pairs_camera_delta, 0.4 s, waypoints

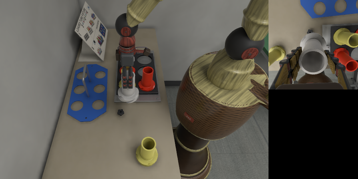R -31 -49 837, -1 64 77, -1 -77 64, 64. Base. Camera 895, 1 -64 -77

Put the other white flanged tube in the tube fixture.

position x=+49 y=-130 z=+67 rotation rx=+0.6 ry=+0.2 rz=-0.1 grip=-9
